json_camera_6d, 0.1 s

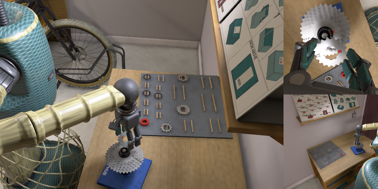R -52 159 1107, -1 74 68, -58 -56 60, 72. Camera 1044, 1 -74 -67
{"arm": {"position": [-0.052, 0.159, 1.107], "rotation": [-0.815, 0.388, -0.431, -0.580, -0.555, 0.596], "gripper": 0.072}}

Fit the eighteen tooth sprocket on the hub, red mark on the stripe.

{"arm": {"position": [-0.062, 0.187, 1.086], "rotation": [-0.751, 0.437, -0.495, -0.661, -0.510, 0.551], "gripper": 0.062}}
